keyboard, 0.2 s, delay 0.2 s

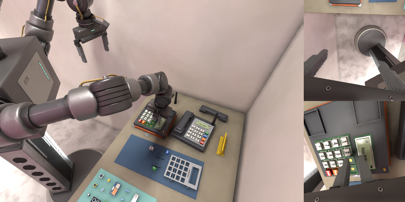R 15 685 544, -13 98 15, 88 19 -43, 19. L -249 360 650, 0 100 0, -62 0 -79, 110. Base. Camera 754, -1 71 70, 100 1 0

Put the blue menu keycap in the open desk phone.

R> d14 f2 s46 k3 l2
